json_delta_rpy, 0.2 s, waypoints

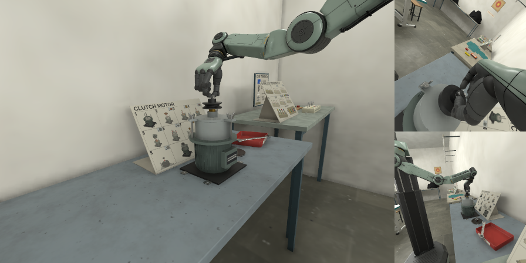R 233 622 288, -10 1 -99, -99 14 10, 11, tips 22 35 129, 23 78 131, 8 53 89, -13 48 80. Base. Camera -434 366 337, 88 42 -24, 42 -91 -4

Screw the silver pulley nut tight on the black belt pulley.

{"arm": {"position": {"x": 0.5, "y": -0.6, "z": 0.7}, "rotation": {"roll": 0.1, "pitch": -0.1, "yaw": -0.2}, "grip": 0.10, "thumb": {"thumb_x": -0.1, "thumb_y": 0.1, "thumb_z": 0.0}, "index": {"index_x": -0.1, "index_y": 0.3, "index_z": 0.0}, "middle": {"middle_x": 0.0, "middle_y": 0.1, "middle_z": 0.2}, "ring": {"ring_x": 0.0, "ring_y": 0.0, "ring_z": -0.6}}}
